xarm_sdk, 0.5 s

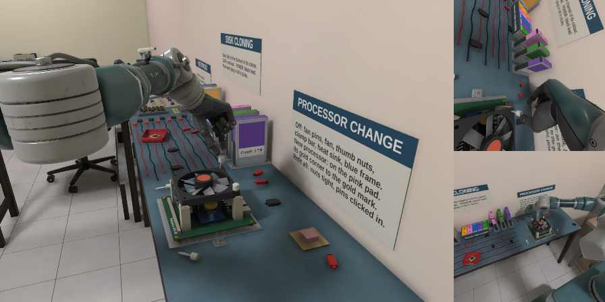R 622 -88 139, 26 -29 -92, 69 72 -3, 13, tips 15 27 124, 15 67 125, 6 44 74, -10 40 66, -21 39 60. Base. Camera 371 -772 429, 34 86 -38, 93 -37 -1
arm.set_servo_cartesian([621.8, -88.2, 138.6, -178.3, 22.8, 136.9])
arm.set_gripper_position(117)
arm.move_thumb(15.3, 27.0, 124.4)
arm.move_index(15.1, 66.8, 125.2)
arm.move_middle(6.3, 43.5, 74.1)
arm.move_ring(-9.7, 40.2, 65.8)
arm.move_little(-21.1, 38.7, 59.8)
base.move(0.0, 0.0, 0.0)

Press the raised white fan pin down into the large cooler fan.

arm.set_servo_cartesian([633.8, -84.5, 131.8, -176.3, -1.4, 137.0])
arm.set_gripper_position(115)
arm.move_thumb(15.5, 27.0, 124.4)
arm.move_index(14.7, 66.8, 125.1)
arm.move_middle(6.2, 43.8, 74.2)
arm.move_ring(-9.8, 40.2, 65.8)
arm.move_little(-20.9, 38.6, 59.8)
